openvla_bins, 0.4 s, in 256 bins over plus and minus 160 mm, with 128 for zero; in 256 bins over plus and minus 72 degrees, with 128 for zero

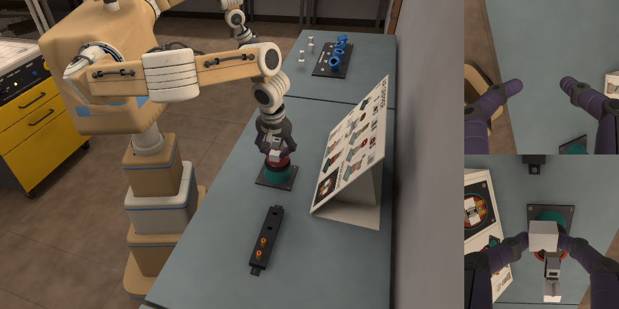R 121 -3 911, 15 61 77, -93 -18 33, 21, tips 0 -18 145, 0 20 146. L 120 -332 1316, 47 70 54, 81 -10 -58, 40, tips 0 28 146, 0 -28 147. Base. Camera 780, -7 -76 -64

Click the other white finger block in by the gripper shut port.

134 70 157 128 128 128 13 128 128 128 128 128 128 128 128 129 128 128 128 81 128 128 128 128 128 128 128 128 128
